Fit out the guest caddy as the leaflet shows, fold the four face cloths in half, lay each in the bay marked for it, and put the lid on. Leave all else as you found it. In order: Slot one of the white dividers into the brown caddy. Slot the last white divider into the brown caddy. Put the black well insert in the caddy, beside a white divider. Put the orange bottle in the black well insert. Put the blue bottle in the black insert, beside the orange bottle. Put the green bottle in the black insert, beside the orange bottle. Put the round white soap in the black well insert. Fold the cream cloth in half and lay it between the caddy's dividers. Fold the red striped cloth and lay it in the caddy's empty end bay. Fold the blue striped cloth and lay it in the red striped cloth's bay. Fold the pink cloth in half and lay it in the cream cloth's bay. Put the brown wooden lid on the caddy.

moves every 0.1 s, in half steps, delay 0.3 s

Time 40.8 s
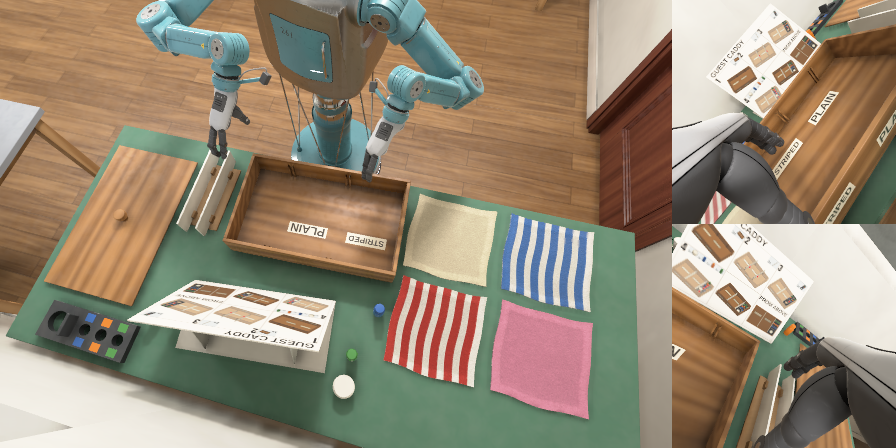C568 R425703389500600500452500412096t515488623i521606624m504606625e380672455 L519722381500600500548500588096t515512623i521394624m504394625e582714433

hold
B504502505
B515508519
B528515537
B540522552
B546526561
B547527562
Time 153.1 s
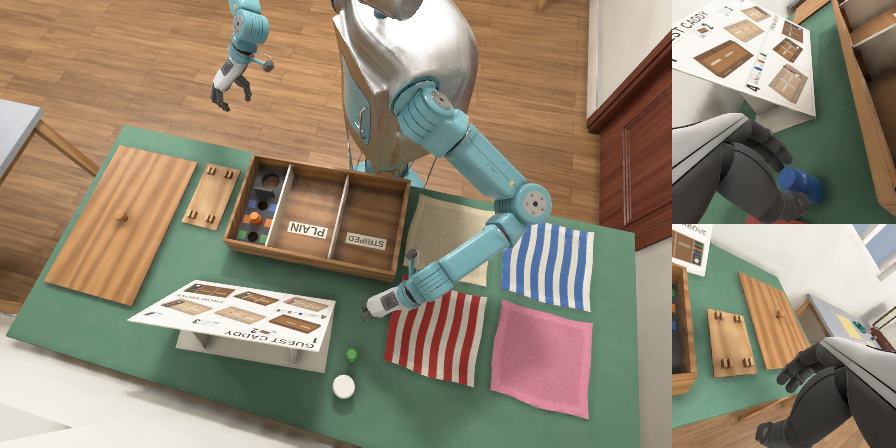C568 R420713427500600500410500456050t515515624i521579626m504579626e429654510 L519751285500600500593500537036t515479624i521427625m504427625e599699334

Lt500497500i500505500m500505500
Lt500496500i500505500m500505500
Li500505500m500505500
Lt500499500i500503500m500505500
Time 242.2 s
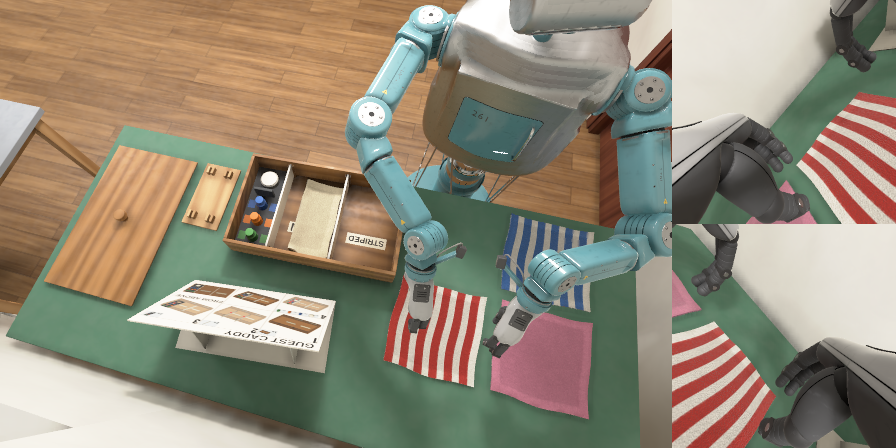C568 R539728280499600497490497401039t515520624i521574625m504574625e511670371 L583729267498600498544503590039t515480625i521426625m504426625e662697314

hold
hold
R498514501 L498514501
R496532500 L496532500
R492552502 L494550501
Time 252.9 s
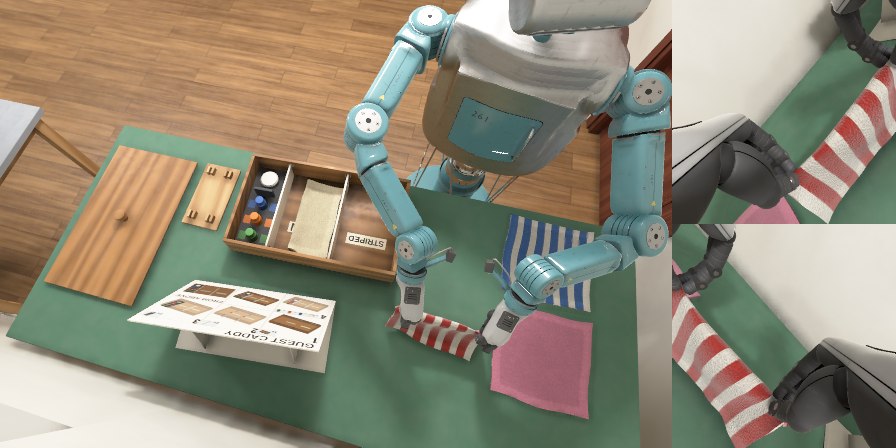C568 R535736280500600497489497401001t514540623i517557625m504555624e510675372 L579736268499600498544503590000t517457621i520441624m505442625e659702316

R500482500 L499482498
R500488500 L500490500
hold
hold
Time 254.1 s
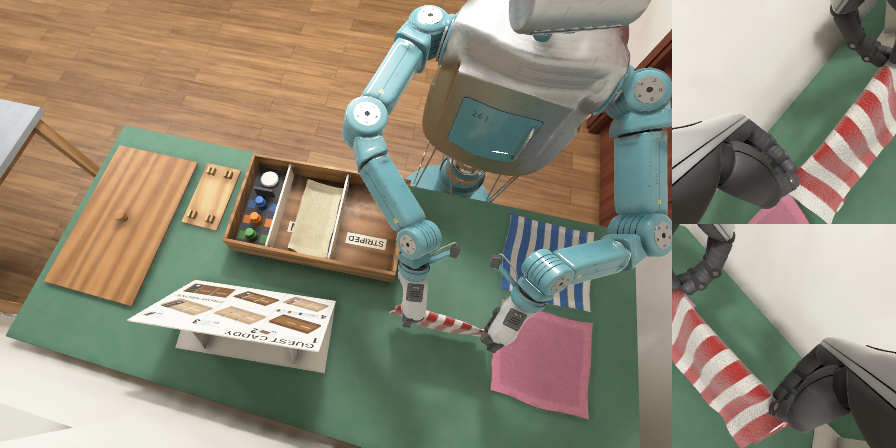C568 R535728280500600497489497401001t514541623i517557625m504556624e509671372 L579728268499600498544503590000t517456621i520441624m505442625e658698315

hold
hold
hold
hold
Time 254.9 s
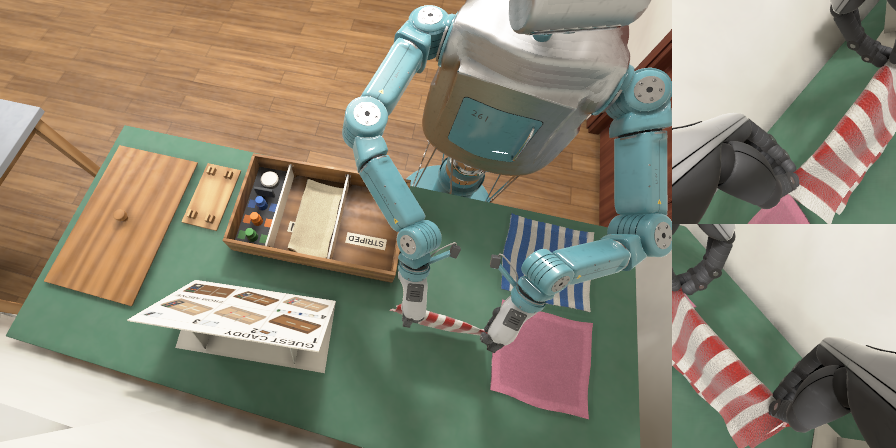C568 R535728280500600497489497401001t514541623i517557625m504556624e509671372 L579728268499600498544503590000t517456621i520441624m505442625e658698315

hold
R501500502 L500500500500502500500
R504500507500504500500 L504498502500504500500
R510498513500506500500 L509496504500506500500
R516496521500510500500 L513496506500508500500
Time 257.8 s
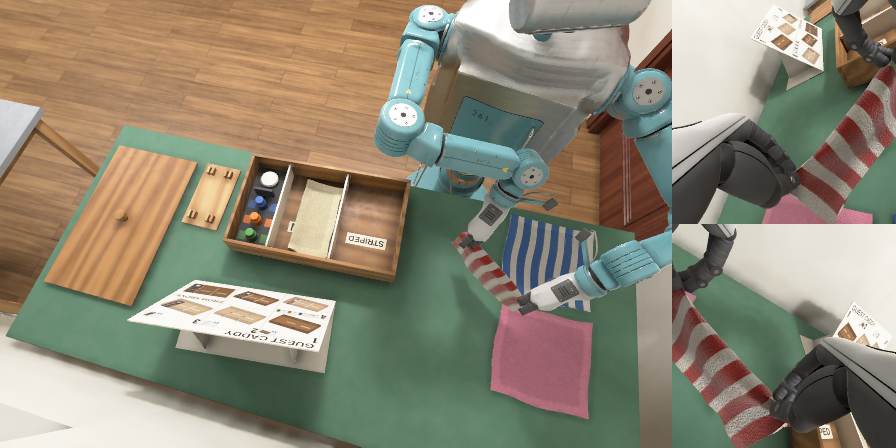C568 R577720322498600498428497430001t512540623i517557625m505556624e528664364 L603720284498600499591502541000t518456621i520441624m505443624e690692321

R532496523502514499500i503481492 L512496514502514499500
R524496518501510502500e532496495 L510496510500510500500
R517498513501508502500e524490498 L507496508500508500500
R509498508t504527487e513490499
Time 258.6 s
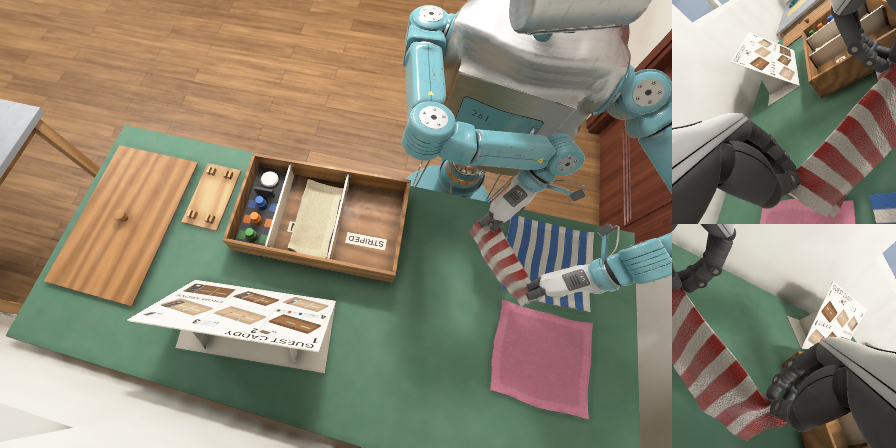C568 R589718332498600499417497444000t513542623i525552624m504556624e541663361 L608718289498600499597502524000t518456621i519441624m505444624e695691323

hold
hold
hold
hold
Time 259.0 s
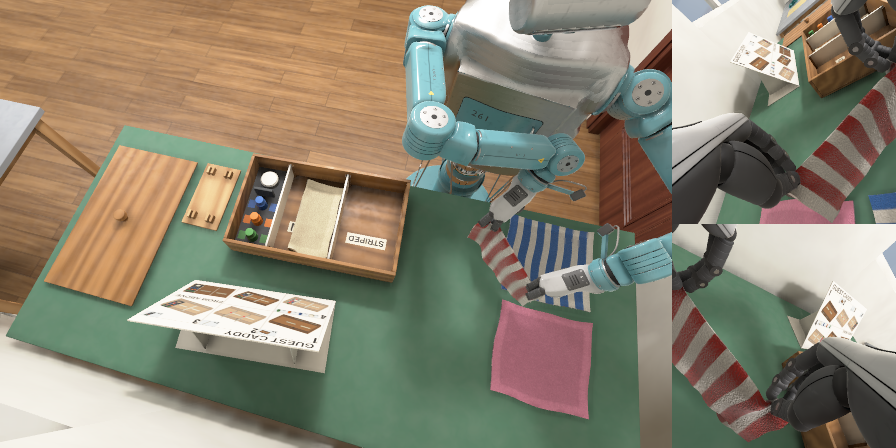C568 R589718332498600499417498444000t512542623i525551624m503556624e541663361 L608718289498600500597502524000t518456621i519441624m505444624e695691323

hold
hold
hold
hold
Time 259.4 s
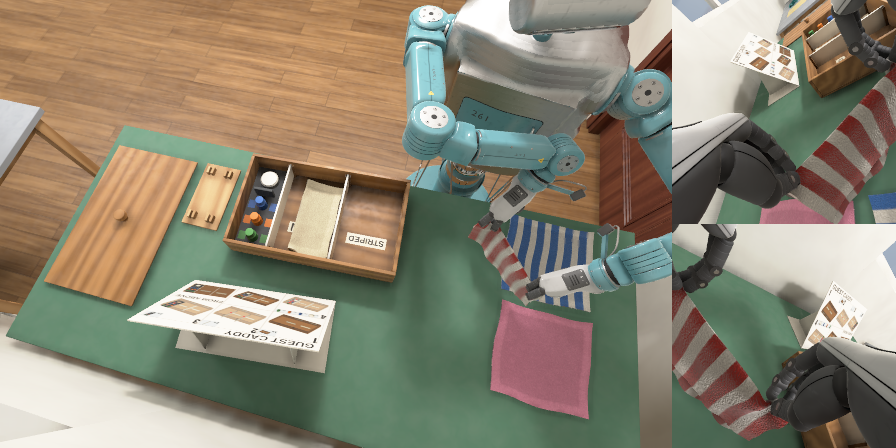C568 R589718331498600499417498444000t512542623i525551624m503556624e541663361 L608718289498600500597502524000t518456621i519441624m505444624e695691323

hold
hold
hold
hold
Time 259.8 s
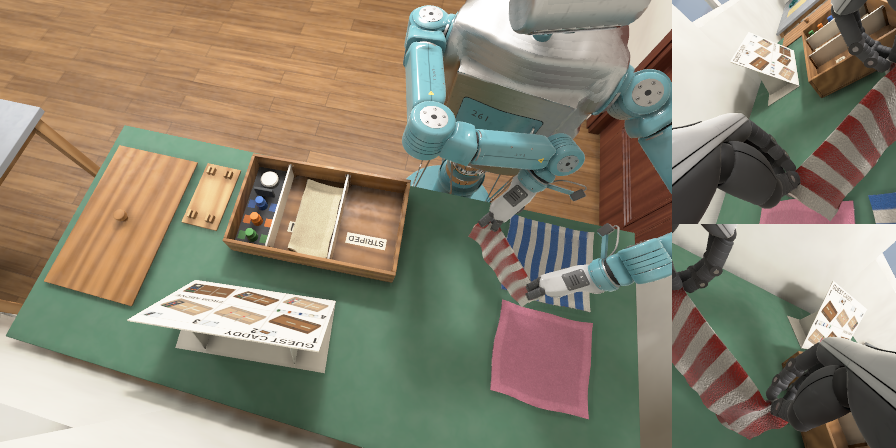C568 R589718331498600499417498444000t512542623i525551624m503556624e541663361 L608718289498600500597502524000t518456621i519441624m505444624e695691323

hold
hold
hold
hold
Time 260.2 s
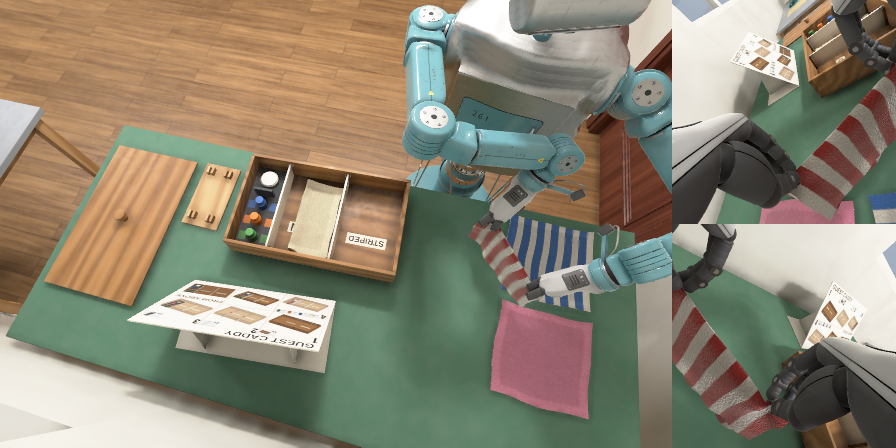C568 R589718331498600499417498444000t512542623i525551624m503556624e541663361 L608718289498600500597502524000t518456621i519441624m505444624e695691323

hold
Rt506526488
hold
hold
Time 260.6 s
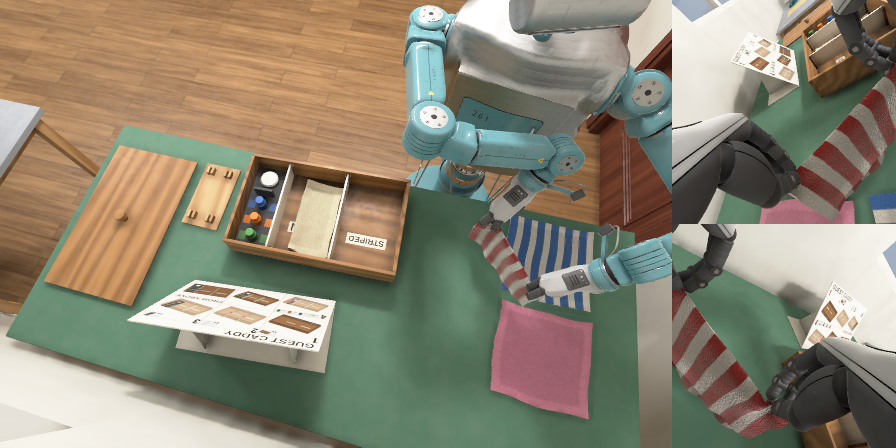C568 R589718331498600499417498444000t512542623i525551624m503556624e541663361 L608718289498600500597502524000t518456621i519441624m505444624e695691323

hold
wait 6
B500500496
B499502487
L500500500 B497504474
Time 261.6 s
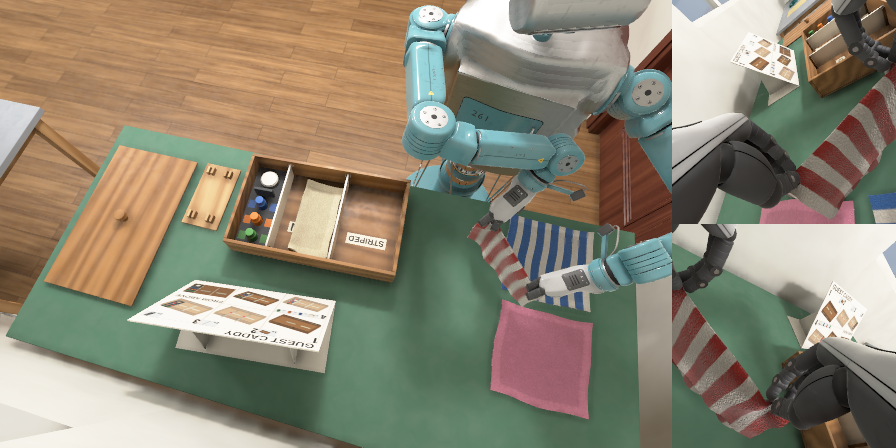C568 R589718331498600499417498444000t512543623i525551624m503556625e541663361 L608718289498600500597502524000t518456621i519441624m505444624e695691323

B496505462
B495506451
B494508441
B494509433
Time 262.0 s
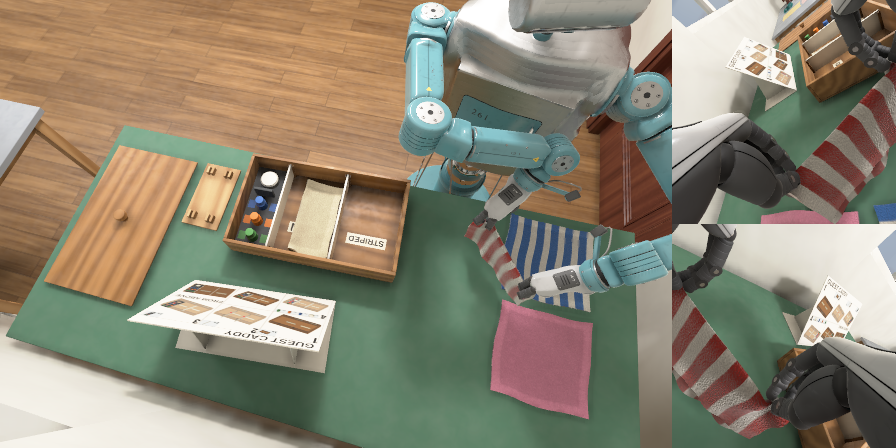C568 R586718333498600499414498449000t512543623i525551624m503556625e540663364 L602718290498600500598502519000t518456621i519441624m505444624e692691320

B493510428
B493511425
B493511424
B493510426
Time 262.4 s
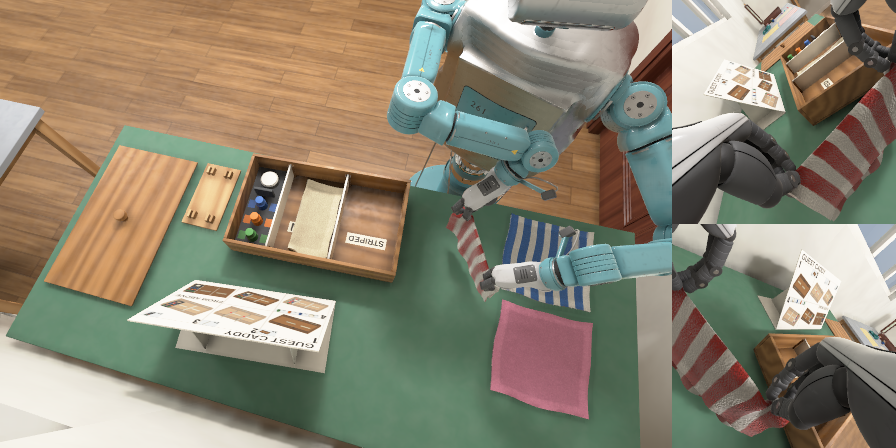C568 R573718340498600499406498465000t512543623i525551624m503557625e534663378 L581718294498600500600502500000t519456621i519441625m505444624e676691308

B493509430
B494509436
B495508444
B496506454
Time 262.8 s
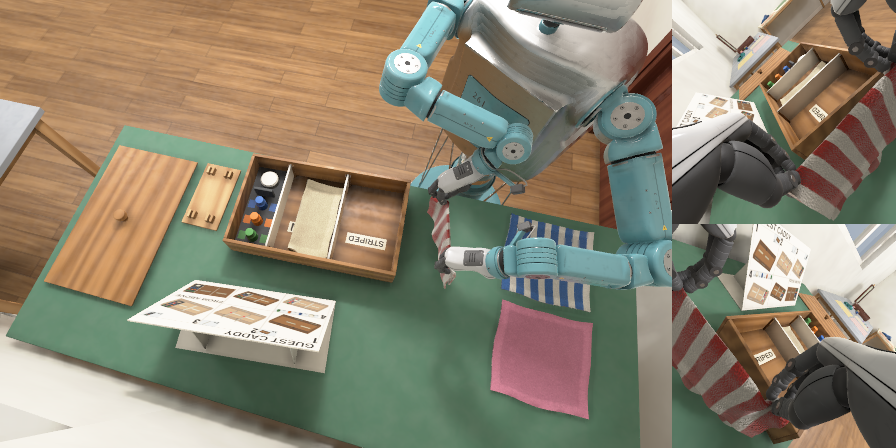C568 R560718351498600500401498487000t512543623i525551624m503557625e531663397 L558718305498600501597502477000t519456621i519441625m505444624e653691297

B496505465
B497503478
B499501490
hold
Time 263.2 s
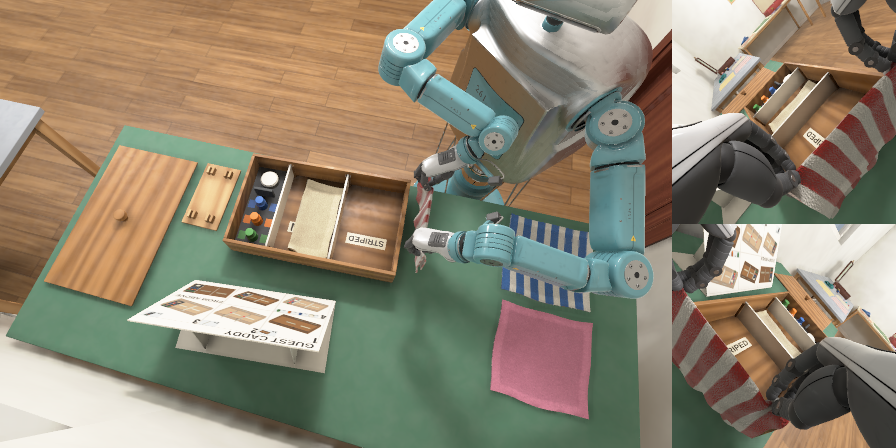C568 R552718360498600500400498503000t511544623i525551624m503557625e531663412 L543718315498600501593502462000t519456621i519441625m505444624e634691292

hold
hold
hold
hold
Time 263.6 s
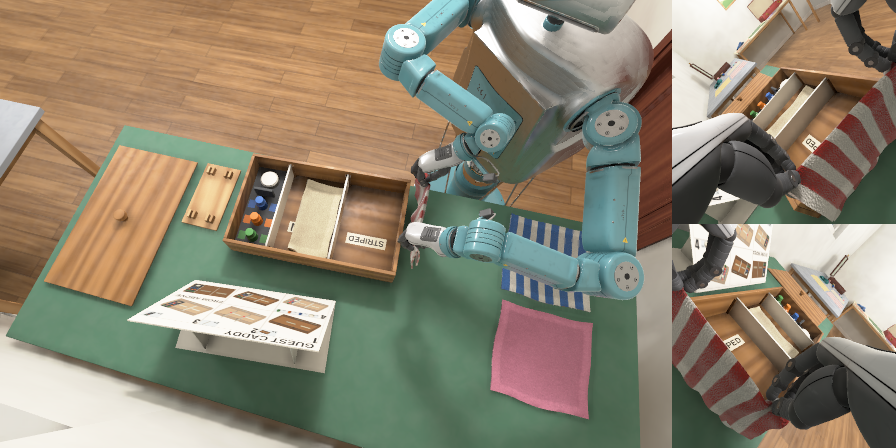C568 R551718362498600500400498506000t511544623i525551624m503557625e531663416 L540718318498600501591502460000t519456621i519441625m505444624e630691291

hold
hold
hold
hold
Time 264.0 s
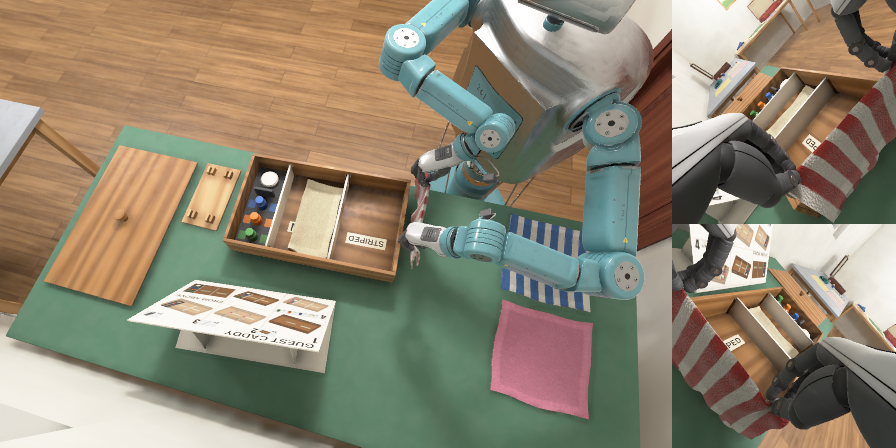C568 R551718362498600500400498506000t511544623i525551624m503557625e531663415 L540718318498600501591502460000t519456621i519441625m505444624e630691291

hold
hold
hold
hold
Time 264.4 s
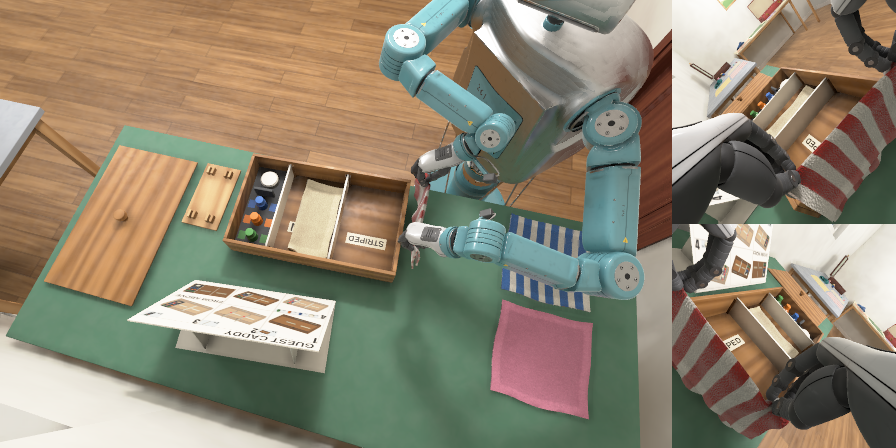C568 R551718362498600500400498506000t511544623i525551624m503557625e531663415 L541718318498600501591502460000t519456621i519441625m505444624e630691291

hold
hold
hold
hold
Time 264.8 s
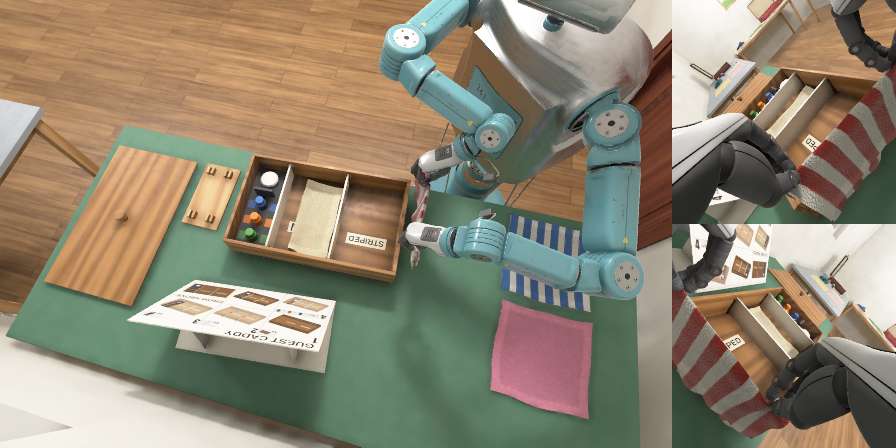C568 R551718362498600500400498506000t511544623i525551624m503557625e531663415 L541718318498600501591502460000t519456621i519441625m505444624e630691291

hold
hold
R496502500 L496502500
R489504502 L491504501
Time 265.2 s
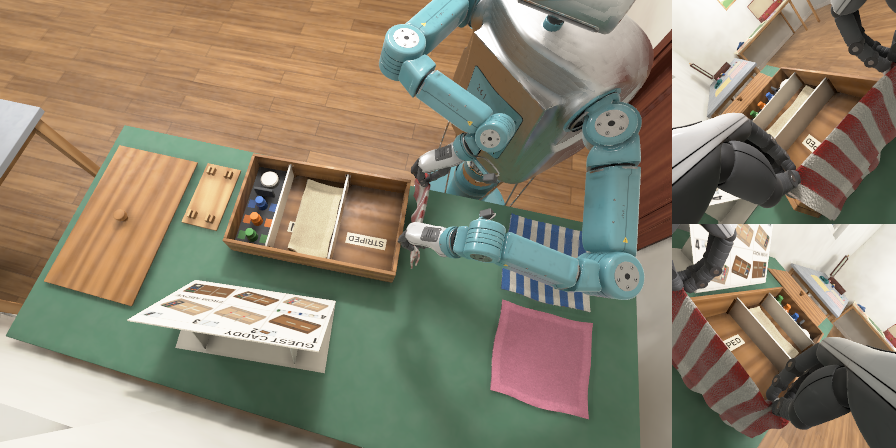C568 R551718362498600500400498506000t511544623i525551624m503557625e531663415 L541718318498600501591502460000t519456621i519441625m505444624e630691291

R485506502 L485506502
R483506503501500502500i495487494 L483506503501498502500
R479508503499498503500 L480506502
R474508503 L478508501
R471510505m501490496 L471510503499498503500
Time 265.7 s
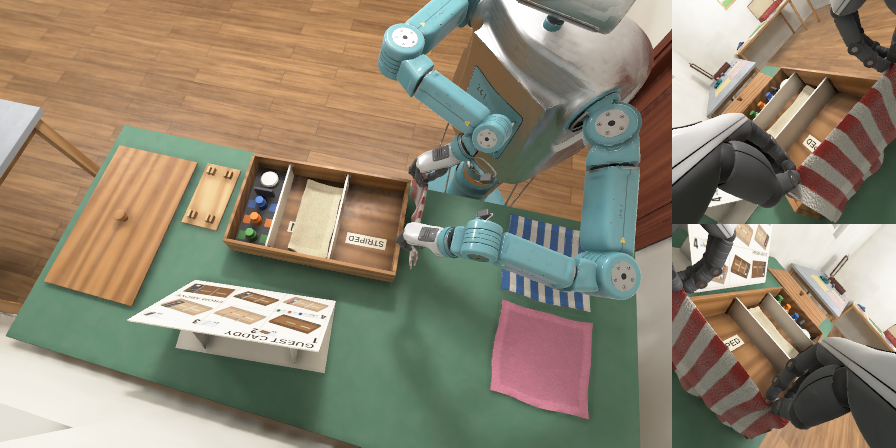C568 R549719363498600500400498506000t511544623i525551624m503557625e531664416 L539719318498600501591502460000t519456621i519441625m505444624e628691291

R468512505501500502500 L470512504
R468514505 L470514504501498502500
R465514504499498503500 L468514505
R466516506500498504500 L466516506500498504500
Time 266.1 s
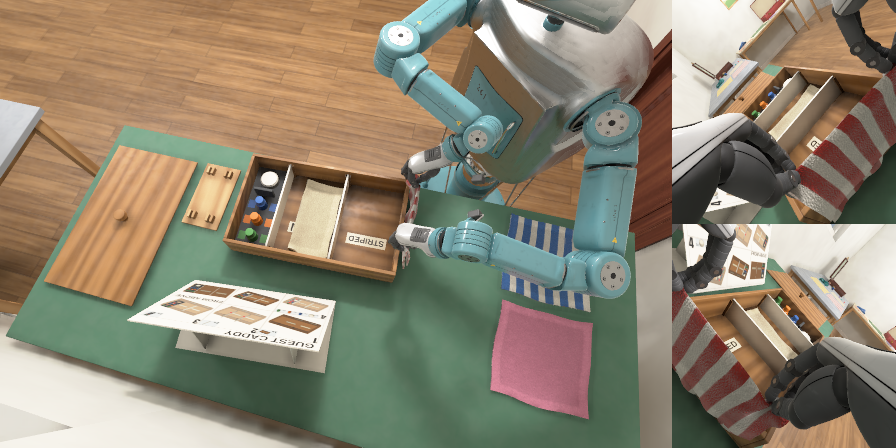C568 R544721363496600500400496505000t512544623i526549623m503557625e528664419 L534721318497600502592504461000t519456621i519441625m505444624e624693292

R467518507500498504500e487514514 L466518506501500506500
R467518507499500505500e487526514 L469520506501500506500
R467522507500500507500e487528517 L469522506501500506500
R467522507500500507500e488528516 L469524506501500506500
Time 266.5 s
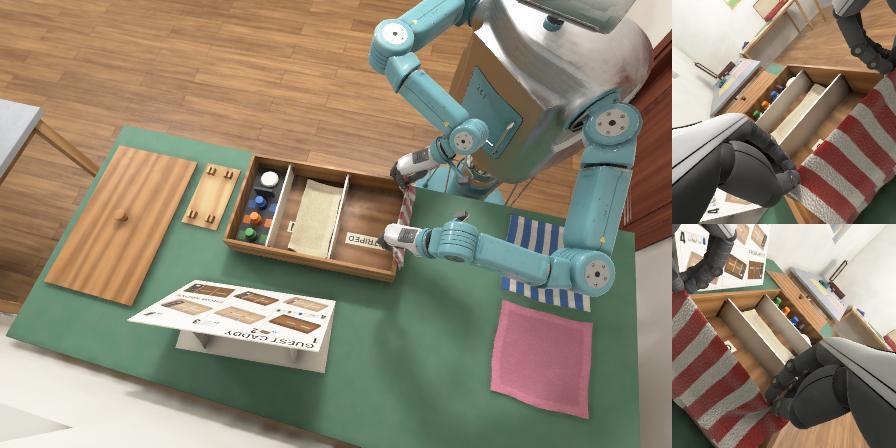C568 R537724364494600501400494504000t512544623i526549623m503557625e525665422 L527724319495600502592505462000t519456621i519441625m505444624e619695294

R470522508501500506500e490534515 L469524506503500505500
R472524507501500506500e492538514 L471524505503500505500
R473524506500500507500e495540515 L472522504502500508500
R475526505500500507500e495540515 L475524505502500508500
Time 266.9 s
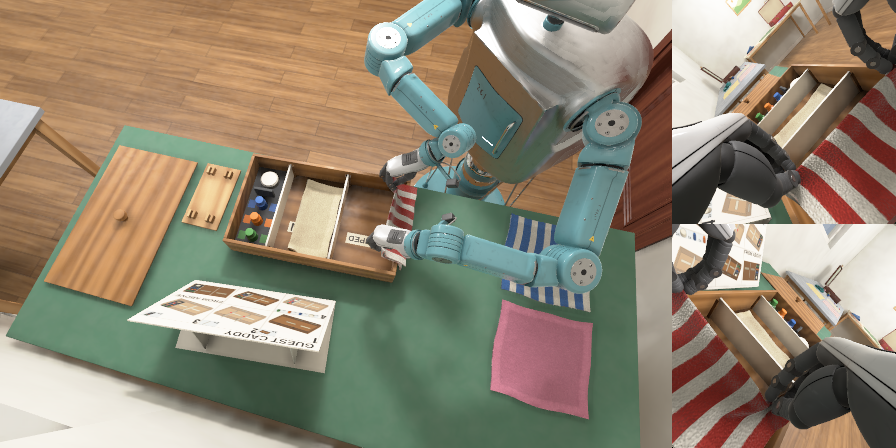C568 R530728365490600500401490504000t512544623i526549623m503557625e523670425 L521728321491600503592509462000t519456621i519441625m505444624e615698297

R478528506 L478526506501500506500
R478530506500500504500 L480530505503500505500
R480528505500500507500 L479528503503500505500
R482528506500500507500 L481528504501500506500
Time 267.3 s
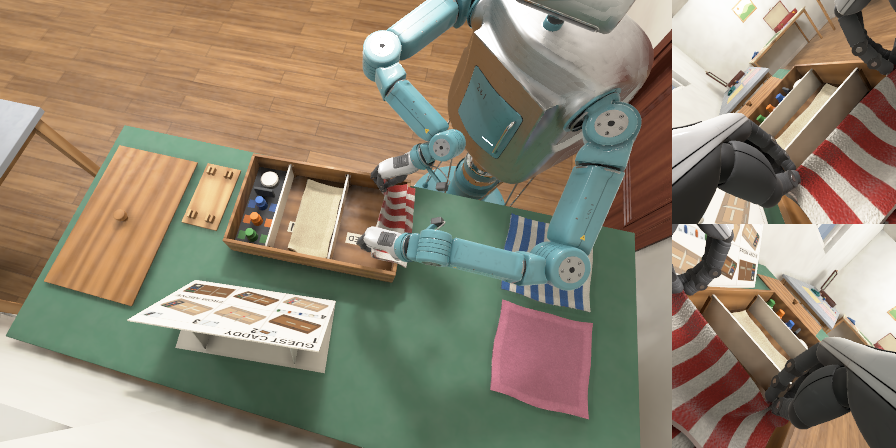C568 R525733367486599501401486504000t512544623i526549623m503557625e521678428 L515733322487599505591514462000t519455621i519441625m505444624e612701299

R482526506501500506500 L481528504501498506500
R481524504501500506500 L484526505501500506500
R484524505500500504500 L485524502503500505500
R486524504499500505500 L485524502
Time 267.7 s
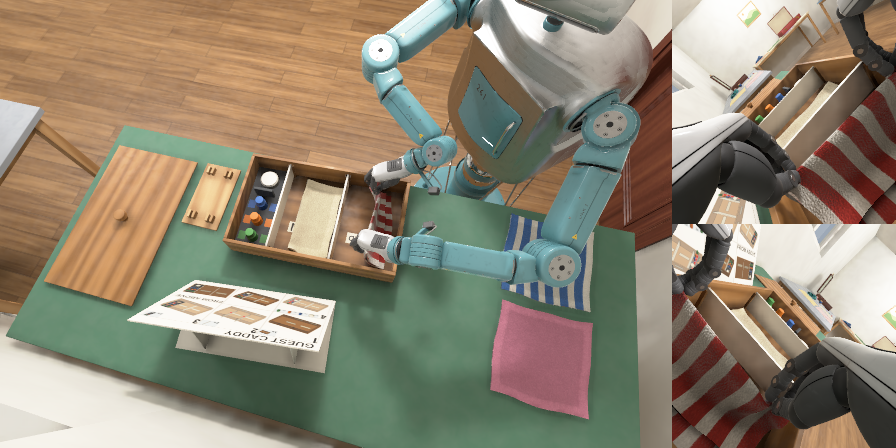C568 R520739368482598501402482504000t512544623i526549623m503557625e521682429 L510739323483598507591518462000t519455621i519441625m505444624e610705302

R486526504 L484524505502500503500
R486526504 L484524505
R486524504501500502500 L486524504
R486522504 L486524504499500503500
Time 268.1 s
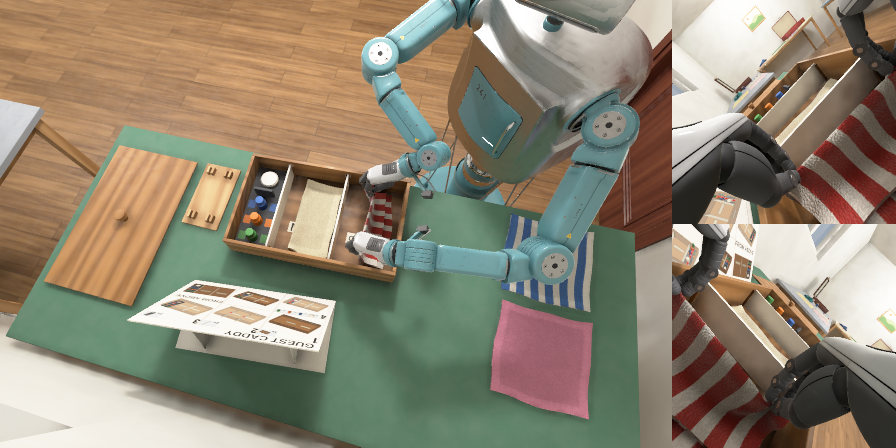C568 R517744368478598501403478504000t512544623i526549623m503557625e521684430 L507744323480598509590522463000t519455621i519441625m505444624e608707304

R488522503499500503500 L488524503
R488522503 L489522502501500502500
R489520504e501504502 L489520502501498502500
R490518503501500502500 L489518502
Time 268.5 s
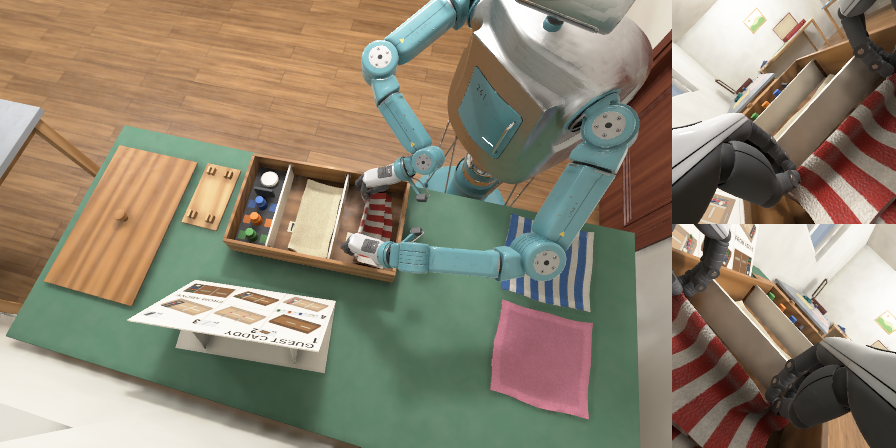C568 R514749369476597501403476504000t512544623i526549623m503557625e521687431 L504749324478597509590523462000t519455621i519441625m505444624e606709307

R490516503 L490516503501500502500
R492516502 L491516501
R492514502e501514506 L494514501501500502500
R494510501499500503500e501514506 L494510501
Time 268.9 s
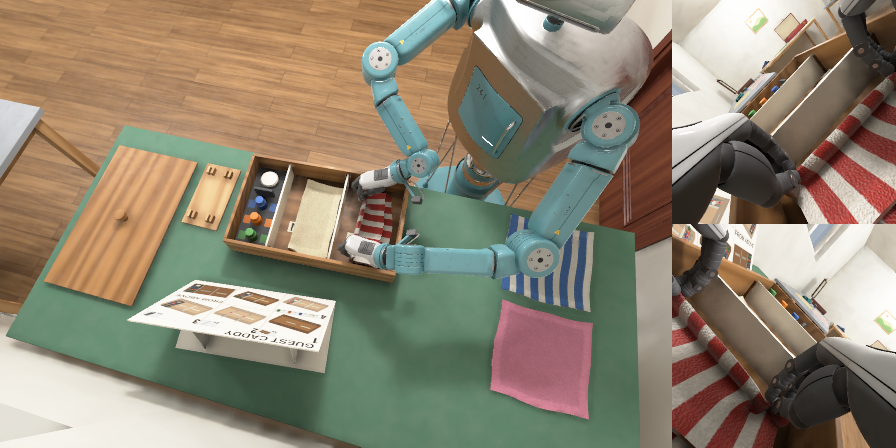C568 R511753370475597501403475505000t511544623i526549623m503557625e521688431 L501753325477597509590525463000t519455621i519441625m505444624e604711310

R497508502 L496508500
R498508501t507525488
hold
Rm502489495
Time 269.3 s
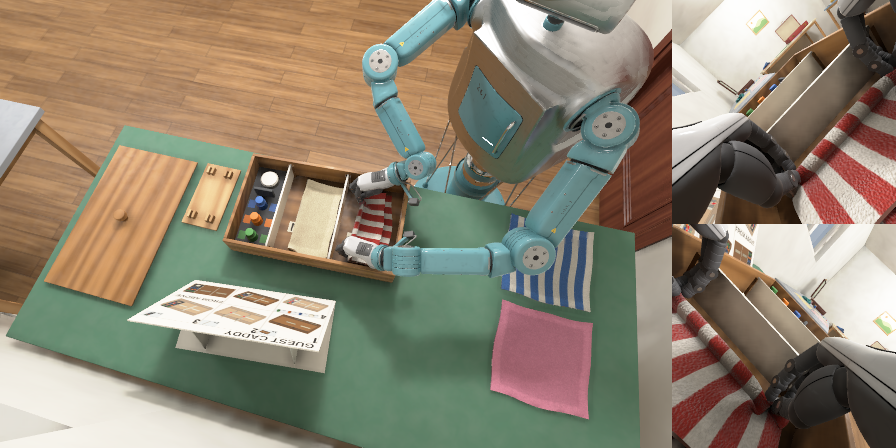C568 R509756370474597501403474505000t512544623i526549623m503557625e522691432 L500756325476597510589526463000t519455621i519441625m505444624e603712311

hold
hold
hold
hold
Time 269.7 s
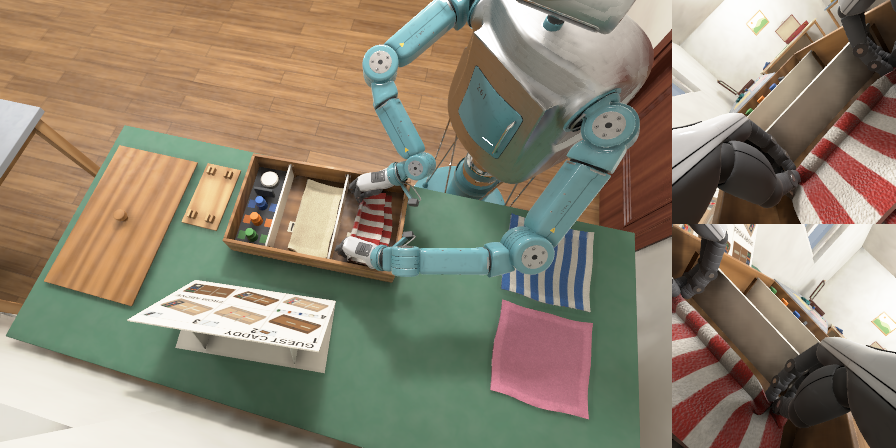C568 R509756370474596501404474505000t512545623i526549623m503557625e522691432 L499757325476597510589526463000t519455621i519441625m505444624e602712312

hold
R501500502 L500498500
R500498500t505519491i494492496m499491496 L500496500t499486494i501514495m500505498
R500498500t504502497i495502499m499499498 Lt497500499i501505498m500498499
Rt503487501i497513501m499507499 L497498499t496514503i501495500m500491501
Rt505482502i500516502m501508500 Lt495517503i500493500m500490501
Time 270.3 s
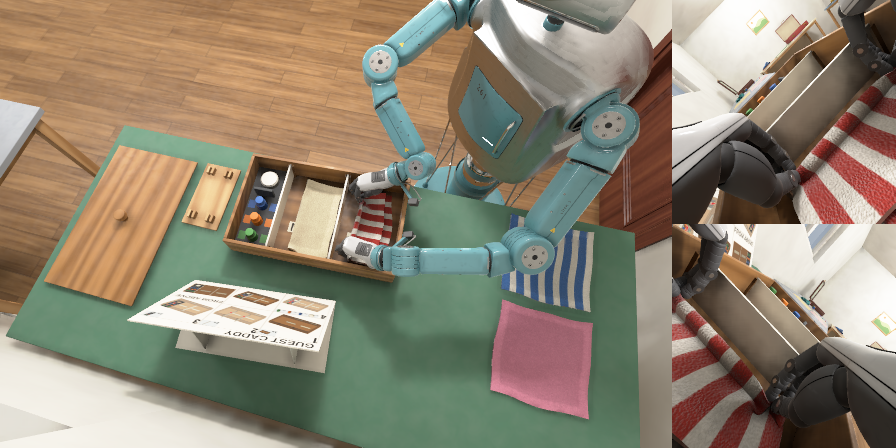C568 R509756370474596501404474505000t512545623i526549623m505557626e522691432 L500756325476597510589526463000t519455621i520441625m505444624e603712311

Rt507481503i499516502m501508500 Lt495519503i500492501m499490501
Rt502489501i499508501m500504500 Lt498509502i500496501m500496501
Rt500496500i499502500m500501500 Lt500503500m500499500
Rt499500500i500499500
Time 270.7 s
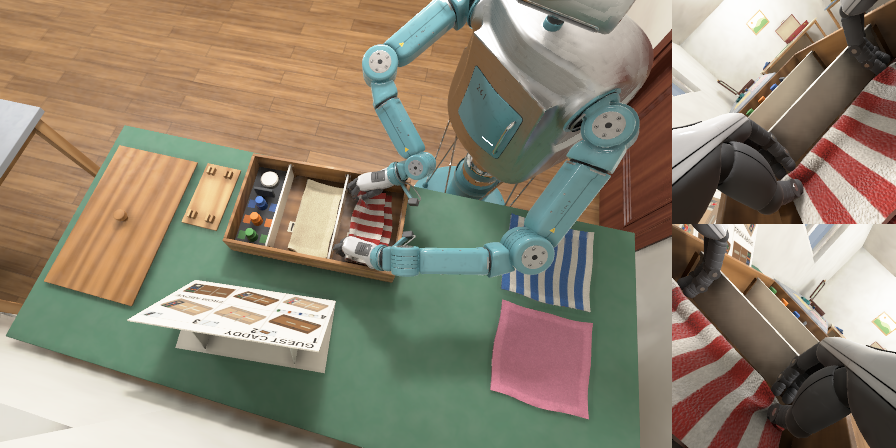C568 R509756370474596501404474505016t514533624i522563625m504564625e522691432 L499756325476597510589526463017t516468624i521436625m505436625e602712311

Rt499501500
Lt500499500
Rt500505499i500497499m500499499
Rt501509498i499495499m500497499
R500502500 L500502500
R500504500t500497501i500502501m500501501 L500506500
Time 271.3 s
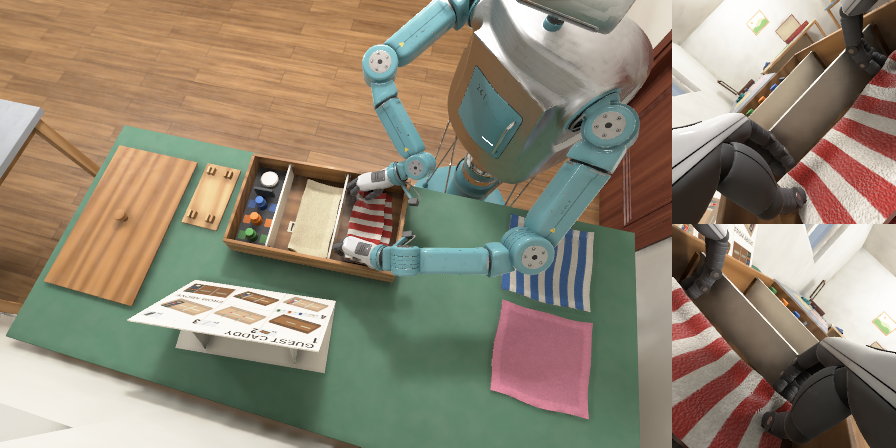C568 R509756370474596501404474505025t515527624i521567625m504566625e522691432 L499756325476597510589526463025t515473624i521433625m504433625e602712311

R500506500 L500508500
R500506500
hold
hold
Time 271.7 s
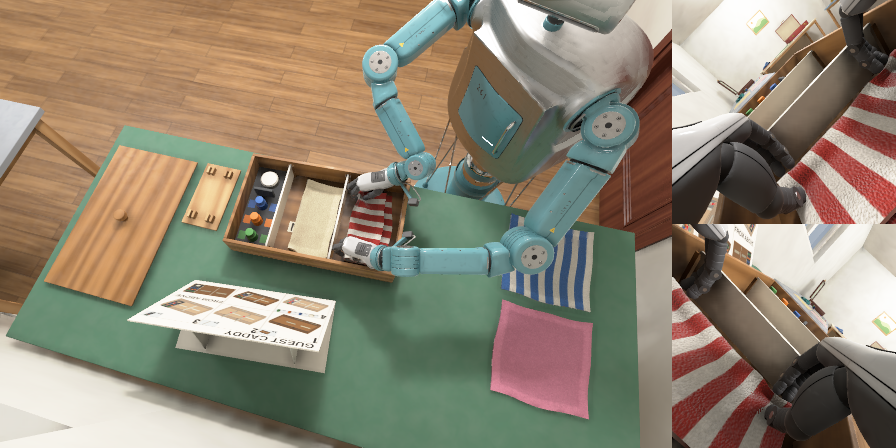C568 R509757370474596501404474505018t516532623i521564625m504565625e522691432 L499757325476597510589526463024t515473624i521433625m504433625e602712312

R503500501t500497501 L502500499t500502500i500499500m500499500
R504498500t500495501i500502500m500502500 L505498497t500504500i500497500m500497500
R506498499t500491500i500505500m500506500 L507498496t500507500i500495500m500495500
R508500498t500491500 L507500496t500508500
Rt500492500 L503500498
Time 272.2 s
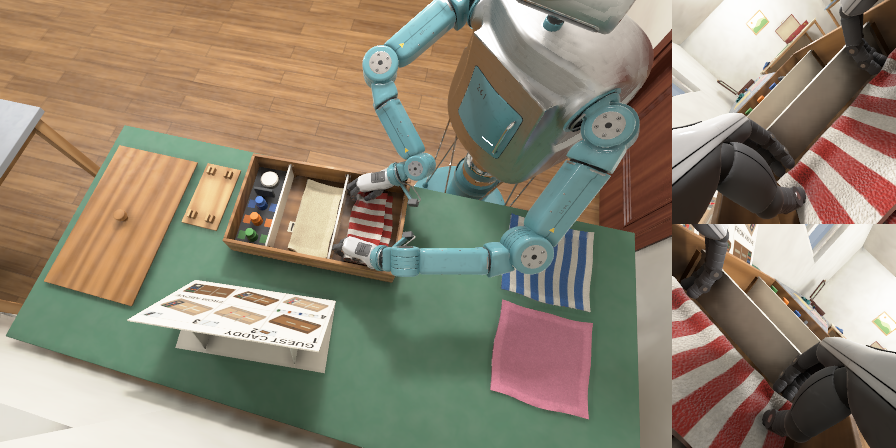C568 R509757370474596501404474505023t515528624i521566626m504566625e522692432 L499757325476597510589526463024t515473624i521433625m504433625e602712312

Rt500494500m500501500 Lt501505500
R500500500i500501500
Lt501502501
Rt500498500
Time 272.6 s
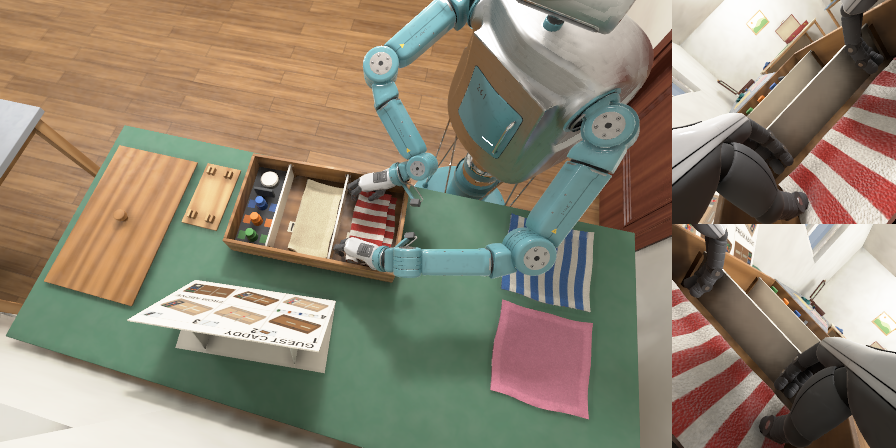C568 R511757370474596501404474505035t515521624i521571626m504572625e522692432 L501757324476597510589526463035t515479624i521429625m504429625e604712311

Lt500500501
Rt500499500
Lt500499500
Rt500500501
Rt500501501
Lt500499500
Rt500498500i500502500m500502500 L502500499t500502499i500497500m500497500
R503500501 L503500498
R504498500t500495500i500505500m500505500 L505500497t500505499i500495500m500495500
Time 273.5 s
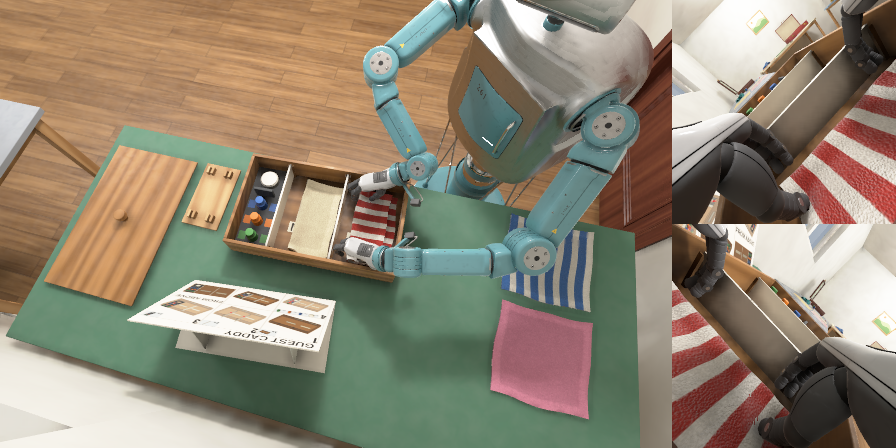C568 R511757370474597501404474505037t515520625i521572626m504572625e522692432 L501756324476597510589526463036t515480625i521428626m504428625e604712311

R507498500t500495500 L506498499
R507498500t500494500i500504500m500504500 L506498499t499507500i500495500m500495500
R506500499t501493500i500503500m500503500 L505498497t500506500
R506500499t501493499i500504500m500504500 L505500497t500508500i500495500m500495500
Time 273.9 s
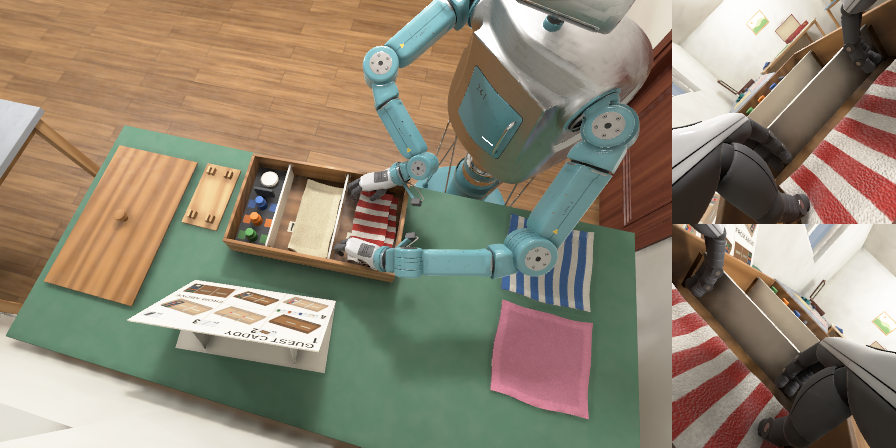C568 R511756370474597501404474505042t515518625i521575626m504575626e522692432 L501756324476597510589526463042t515482624i521425626m504425625e604712310

R506500499t500492499i500504500m500504500 L505500497t500507500
R506500499 L505500497
R503500501 Lt499504501
Lt499502501
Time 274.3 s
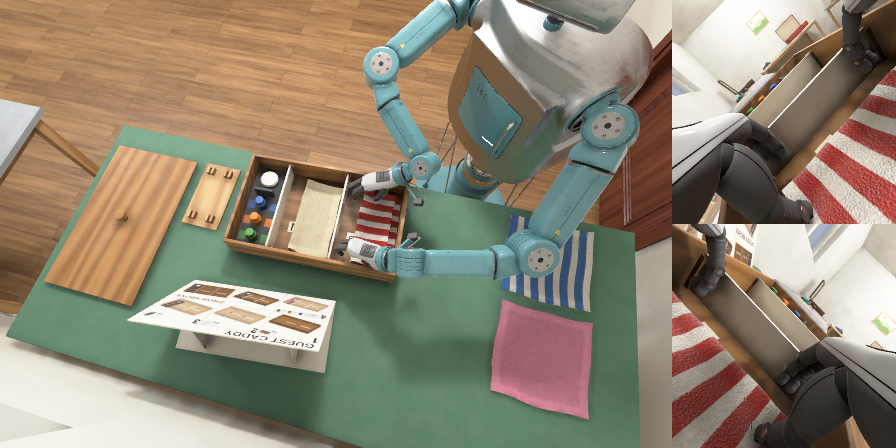C568 R513756370474596501404474505052t516512624i521580626m504580626e523692431 L502756324476597510589526463054t515488624i521420626m504419625e605712310

Rt499499500 Lt499501501
R500500500 L500500500t499500500
Rt499500501 Lt499499500
Rt499501501
Lt499499500
Rt498502500 Lt499498500
hold
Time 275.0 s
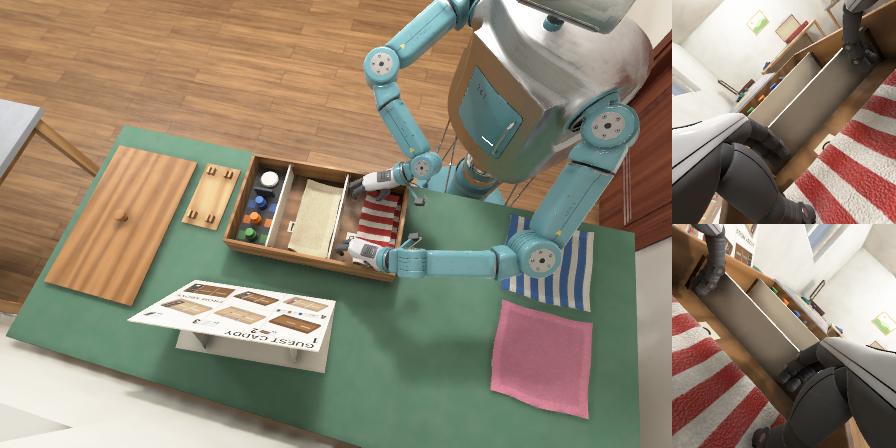C568 R513756370474597501404474505058t516509624i521582626m504582626e523692431 L503756323476597510589526463058t515491625i521418626m504418625e606712309

Rt498502500 Lt499498500
hold
Lt499498499
R500496500t499501500 L498496501
R499492498 L499492503
R499488498 L501486502
R499482498501500497500 L501482502499500498500t500501500
R499476498t501500500 L501476502
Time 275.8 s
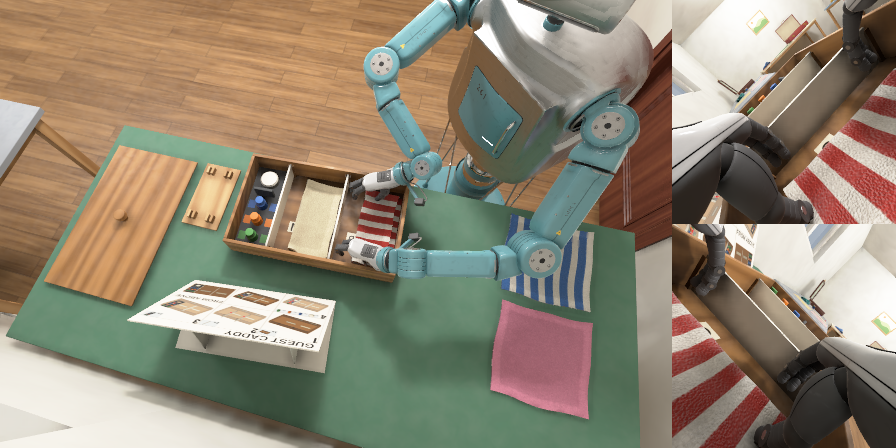C568 R513756370474597501404474505055t515512625i521582626m504582626e523692431 L503756324476597510589526463054t515487624i521418626m504418625e606712309

R499470498501500497500 L501470502499500498500
R501464497499498494500 L501464502498500497500
R501458497499498491500e488470507 L501456502496500493500
R502452499498500489500 L503452501496500489500
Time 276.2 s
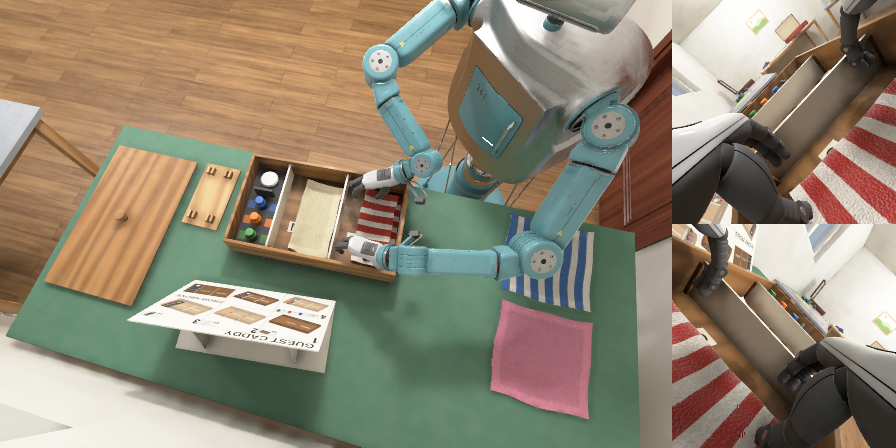C568 R513752369475597501403475505055t514512625i521582626m504582626e522690431 L503752324477597509590525463054t514488624i521418626m504418625e606711308

R503450501500500488500 L504448500496500489500i500501500m500501500
R502454503500496488500 L511452503496496489500
R501460506500490488500 L520458507496490489500t501499501i500502500m500502500
R503466512500482488500t500504500i500497500m500498500 L531466510497482488500t501495500i500502500m500501500
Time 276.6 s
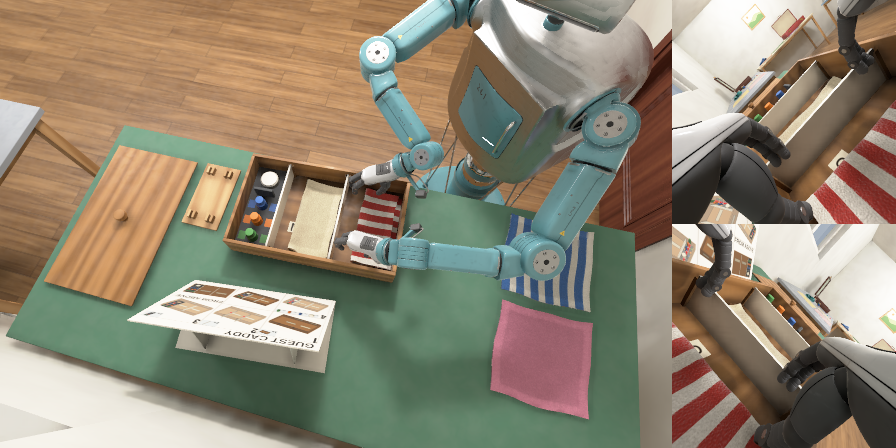C568 R513744369480598501402480504055t515512625i521582626m504582626e520685433 L504743324481598507591520463055t514488624i521418626m504418625e605706306

R506470518502478487500t500502500i500498500 L538472513497478488500t501498500m500502500
R504474519502476487500t500505500i500497500 L542478517497476488500t500495500i500503500
R504480519502474487500t501510499i500493499m500495499e479478544 L545482518496474489500t500499500i500502500m500502500
R504486519499474491500t500502500i500498500m500499500e481480543 L545486518498474492500t500497500i500502500m500501500
